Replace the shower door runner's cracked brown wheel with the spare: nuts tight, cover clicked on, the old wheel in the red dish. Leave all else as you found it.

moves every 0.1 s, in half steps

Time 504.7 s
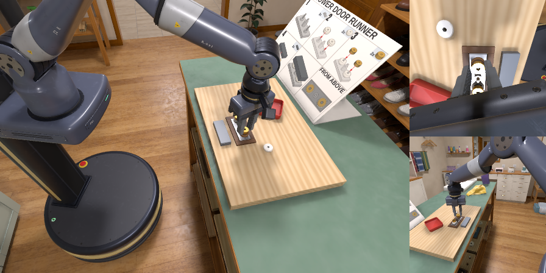C550 R529629365500600500409500458026e454533377

R498500498498620500500
R498498500498616500500
R498498500498616500500
R498498500500618500500
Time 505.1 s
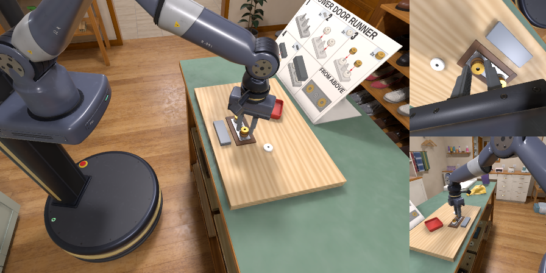C550 R529629365500600500410500543026e454533377

R498498500500620500500
R498498500498620502500
R498498500498620502500
R498498500500618500500
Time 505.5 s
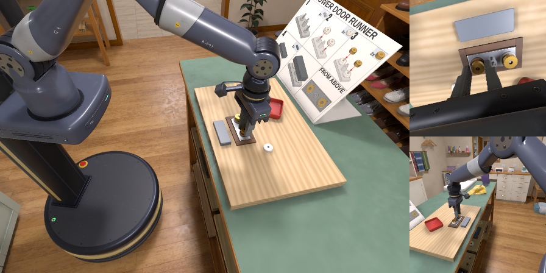C550 R529629365500600500478500598026e455533377

R498498498500620500500
R498498498498618500500
R498500500498618500500
R498498502498618500500
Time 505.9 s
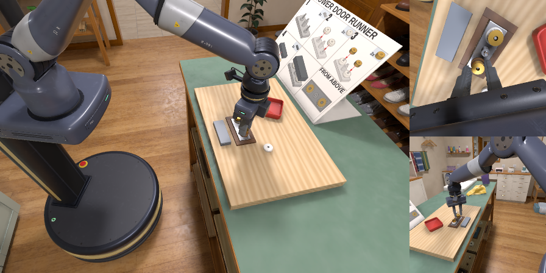C550 R529629365500600500562500578026e454533377

R498498500500620500500
R498498500500618500500
R498498498498620500500
R498498500498618502500
